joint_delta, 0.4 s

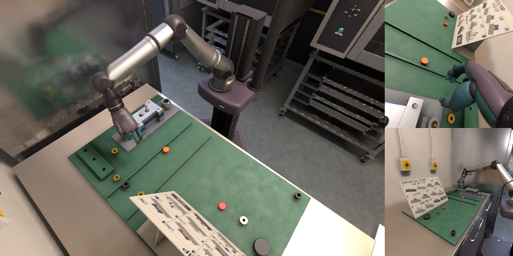R joints 30 45 30 62 14 77 -88, 620 -38 123, -4 -4 -100, 21 98 -5, 41, tips 15 20 124, 23 76 126, 7 76 125, -10 40 66, -22 39 59. Torso joints 595. Base. Camera 849 449 817, -47 -38 -79, -65 76 2

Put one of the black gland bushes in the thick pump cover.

R378482399542520214844504t500497500i500501500m500501500r500500500l500500500 B500500500
